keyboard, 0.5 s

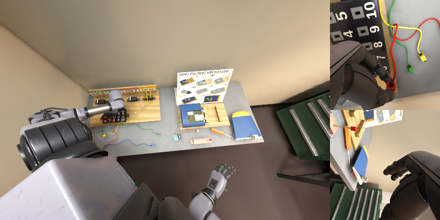R 317 668 -120, 86 51 -3, 14 -17 97, 96, tips 15 -12 123, 26 105 124, 5 106 125, -16 106 122, -40 102 103. L -443 759 233, -83 23 -51, -15 -97 -20, 0, tips 15 -37 124, 21 -58 126, 5 -45 64, -12 -43 56, -28 -40 52. Base. Head 46 69. Camera 873, 0 93 36, 100 0 0

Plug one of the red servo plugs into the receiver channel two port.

L> a4 f3 w8 k15 e27 l7
